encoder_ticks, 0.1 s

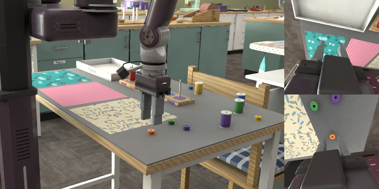R joints 67 22 70 103 1 -15 -67, 129 -355 47, 0 0 -100, -2 -100 0, 40. L joints 35 25 29 114 0 11 -35, 311 362 160, 0 0 -100, -1 -100 0, 46. Torso joints 811. Base. Camera -456 -1074 378, 58 76 -28, 80 -60 3
2813,2296,2846,3222,2055,1875,1287,40,2442,2335,2379,3348,2049,2177,1647,46,811,0,0,2048

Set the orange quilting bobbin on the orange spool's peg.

2817,2303,2848,3215,2054,1873,1284,40,2442,2335,2379,3348,2049,2177,1647,46,811,0,0,2048
